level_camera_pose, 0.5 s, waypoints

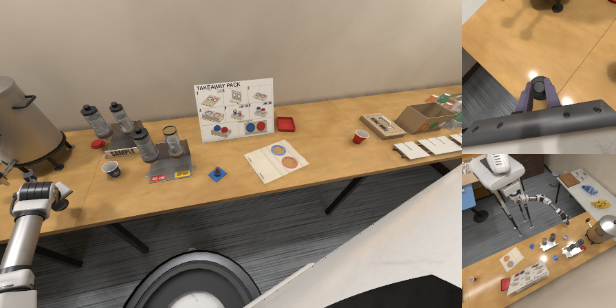R -657 621 315, -54 79 29, 48 0 88, 22. Base. Camera 704, 0 74 67, 100 0 0
R336655329446579529548500588022 B500500500

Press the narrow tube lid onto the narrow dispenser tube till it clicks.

R358612340451579536559500581011
